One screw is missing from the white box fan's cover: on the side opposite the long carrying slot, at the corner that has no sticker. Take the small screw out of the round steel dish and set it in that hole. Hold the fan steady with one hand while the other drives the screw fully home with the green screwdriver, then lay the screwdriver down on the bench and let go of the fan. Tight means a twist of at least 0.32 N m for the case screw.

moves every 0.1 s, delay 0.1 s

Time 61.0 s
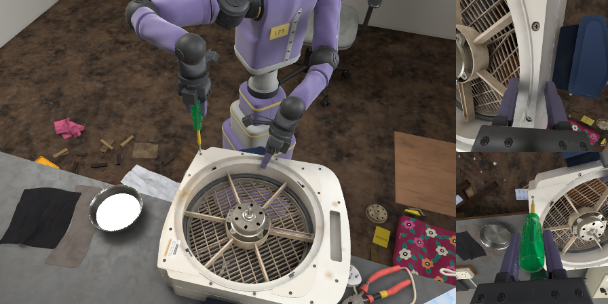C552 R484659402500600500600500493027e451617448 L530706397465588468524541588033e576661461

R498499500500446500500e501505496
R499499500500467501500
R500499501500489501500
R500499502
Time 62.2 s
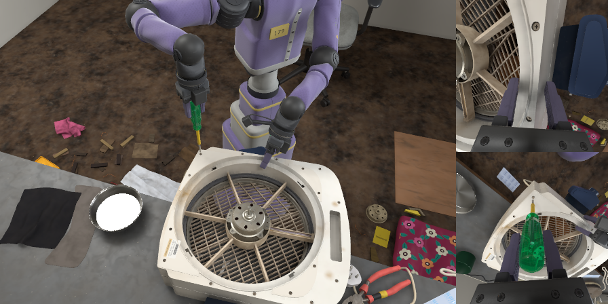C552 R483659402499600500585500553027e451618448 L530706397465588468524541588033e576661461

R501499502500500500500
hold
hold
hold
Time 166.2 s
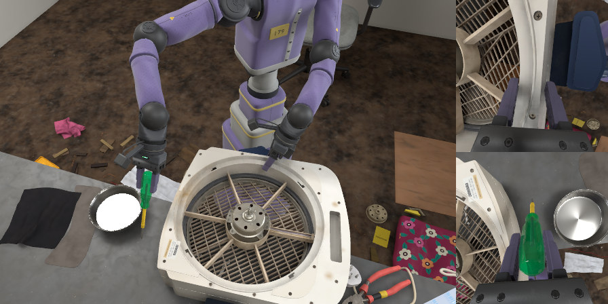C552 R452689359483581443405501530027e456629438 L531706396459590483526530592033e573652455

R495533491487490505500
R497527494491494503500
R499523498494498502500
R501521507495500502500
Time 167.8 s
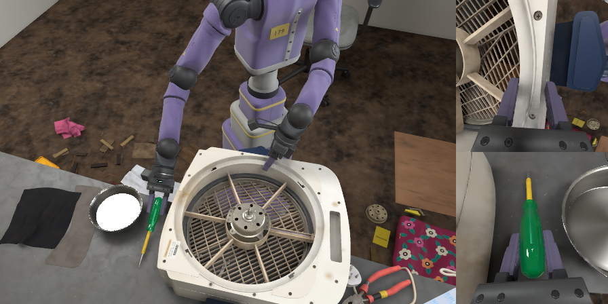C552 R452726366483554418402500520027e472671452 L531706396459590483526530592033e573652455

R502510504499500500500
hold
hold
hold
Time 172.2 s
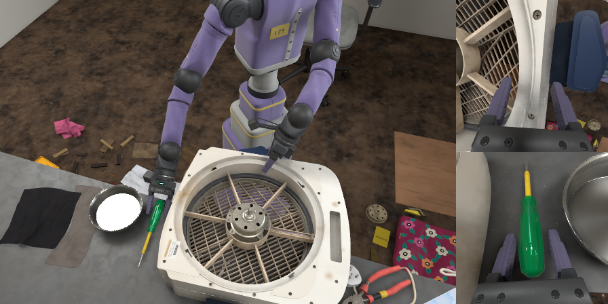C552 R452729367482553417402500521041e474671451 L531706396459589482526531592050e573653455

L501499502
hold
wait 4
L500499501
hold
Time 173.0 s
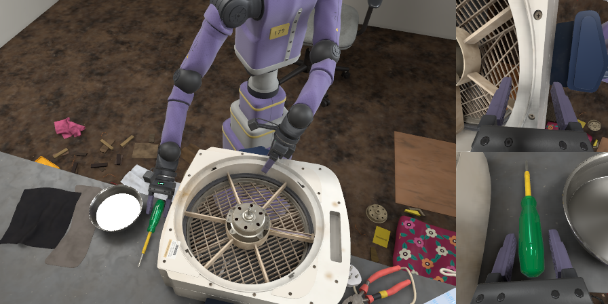C552 R452729367482553417402500521041e474671451 L531707396459589481526531592050e573652455

hold
R504487507 L505489505e513500499
R506474512e493506530 L509480507e524501499
R505463515e495506532 L512475509
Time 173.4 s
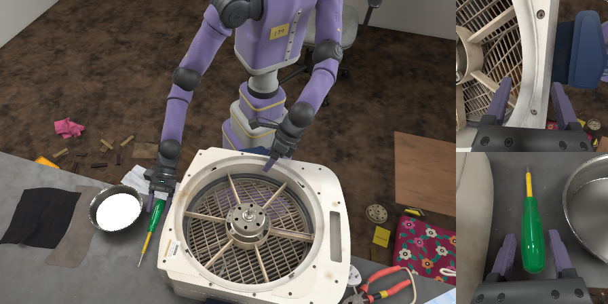C552 R453724369482553417402500521042e472673458 L533702396459589481526531592050e579653455

R504457514e499505527 L513473509
R503452513e498502522 L514471508
R502449511e494497516 L514470508
R502456509e492494510 L511474507
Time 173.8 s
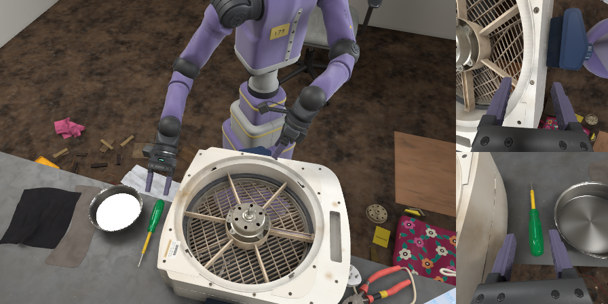C552 R454704375482553417402499521042e470674470 L539690399459589481526531591050e589651456

R502468506 L508481506
R502482503 L505489504
R501493502
hold
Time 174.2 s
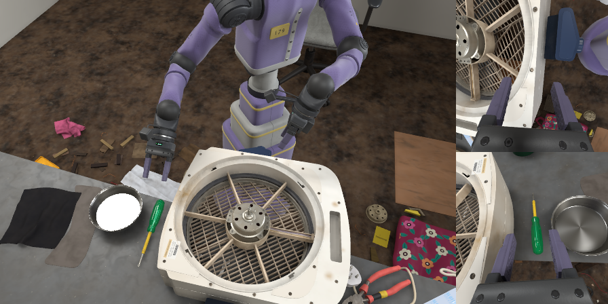C552 R455696376482553417402500521042e469672472 L541685400459589481526531592050e592650456

hold
hold
hold
hold
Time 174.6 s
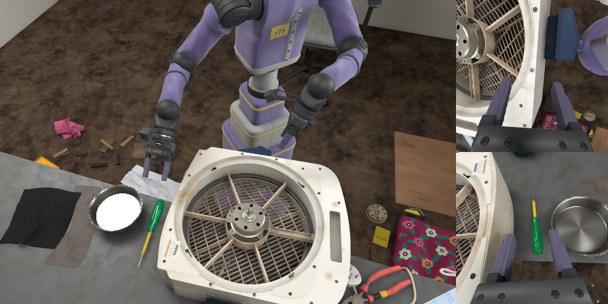C552 R455695376482553417402499521042e469672472 L541685400459589481526531592050e592650456

hold
hold
hold
hold
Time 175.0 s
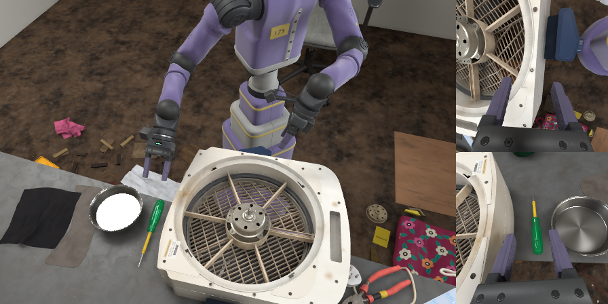C552 R455695376482553417402500521042e469672472 L541685400459589481526531592050e592650456

done
